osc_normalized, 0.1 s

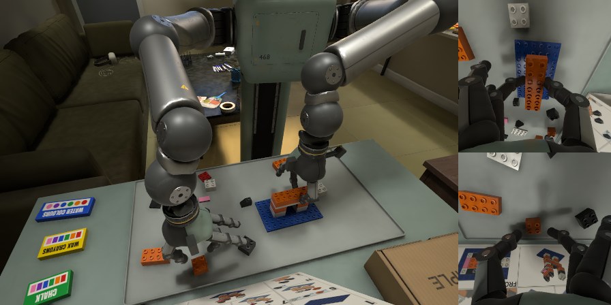R 684 -269 64, -1 5 -100, -31 95 5, 43, tips 0 -31 145, 23 102 129, 0 29 147, -23 103 129. L 542 -12 77, -4 -1 -100, 98 22 -4, 24, tips 0 22 144, 23 -77 145, 0 -20 146, -23 -78 145. Base. Camera 936 -195 560, -76 1 -65, 4 100 -3

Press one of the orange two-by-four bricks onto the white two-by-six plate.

[0.000, 0.000, 0.000, 0.000, 0.000, 0.000, 0.33, 0.000, 0.000, 0.000, 0.000, 0.000, 0.000, 0.000, 0.000, 0.000, 0.000, 0.000, 0.000, 0.000, 0.000, 0.000, 0.000, 0.000, 0.000, 0.84, 0.000, 0.000, 0.000, 0.000, 0.000, 0.000, 0.000, 0.000, 0.000, 0.000, 0.000, 0.000, 0.000, 0.000, 0.000]
